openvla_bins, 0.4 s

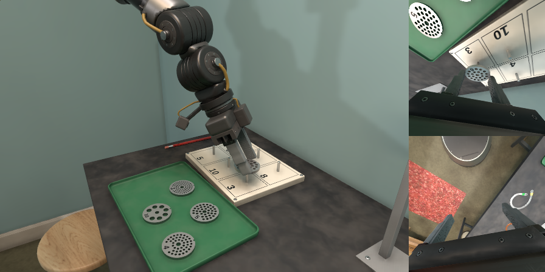R -92 140 28, 3 91 42, 30 -40 86, 110. L 90 52 578, 46 85 24, 30 -41 86, 53. Camera 356, -3 -91 -42

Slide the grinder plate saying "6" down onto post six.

128 128 128 128 128 128 255 131 97 171 128 128 128 99
